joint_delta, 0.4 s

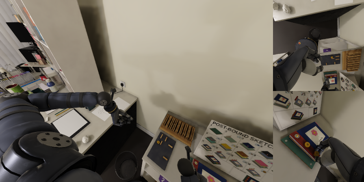R joints -7 7 -27 102 -32 -105 106, 351 -217 60, 0 0 -100, 10 -100 0, 11, tips 12 35 123, 25 62 125, 6 58 123, -10 43 56, -22 42 50. L joints 30 83 -48 132 83 -59 156, 388 236 304, 33 -81 -49, 19 -45 87, 17, tips 15 -31 125, 24 -62 126, 6 -63 125, -10 -40 66, -21 -39 60. Torso joints 867. Base. Camera 125 43 809, 67 37 -64, 48 -88 0

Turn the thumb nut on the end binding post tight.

R508490508490497493508489t510513496i498493498m500497499r500500500l501499500 L501498500500499498501499t501499499i500500500m500500500r500500500l500500500 B500500500
